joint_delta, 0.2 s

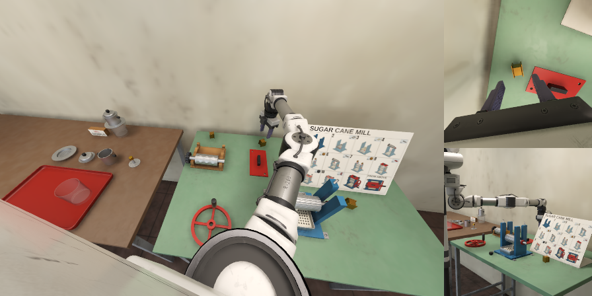R joints 20 89 -96 40 -86 86 -111, 939 -5 102, -1 0 -100, -76 -65 1, 58. Torso joints 679. Base. Camera 245 25 670, 64 22 -73, 32 -95 0

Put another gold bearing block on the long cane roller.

R491485495482496487506500 B500500500
